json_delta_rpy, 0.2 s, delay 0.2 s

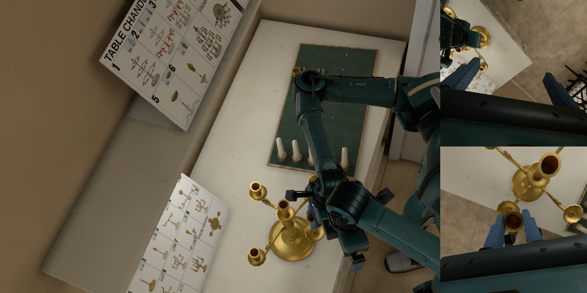R 431 -42 316, 26 -1 -97, -2 -100 0, 30. L 398 122 582, 0 0 -100, 0 100 0, 110. Base. Camera 525 443 1626, 7 -52 -85, -95 22 -21

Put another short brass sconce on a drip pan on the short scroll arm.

{"right": {"position": {"x": -0.6, "y": 1.0, "z": -0.2}, "rotation": {"roll": 0.0, "pitch": -0.1, "yaw": 0.2}, "grip": 0.00}}
